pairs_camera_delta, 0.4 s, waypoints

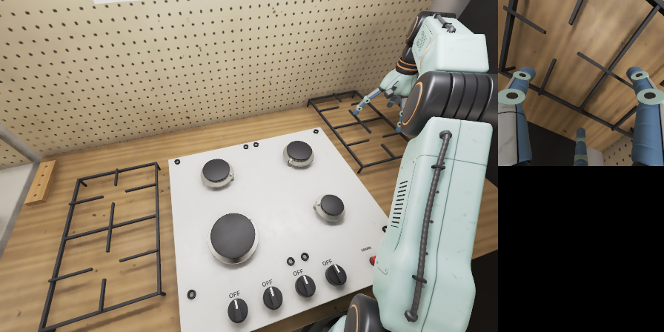R 457 -178 702, 2 65 76, -29 -72 63, 142, tips 0 -82 146, 71 41 146, -71 41 146. Base. Head -17 53. Camera 1350, 0 -61 -79

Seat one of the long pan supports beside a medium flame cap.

position x=+1 y=+24 z=+26 rotation rx=+0.0 ry=-0.4 rz=+0.3 thumb thumb_x=+0 thumb_y=+0 thumb_z=+0 index index_x=+0 index_y=+0 index_z=+0 middle middle_x=+0 middle_y=+0 middle_z=+0 | base forward=+0 left=+0 turn_left=+0.0
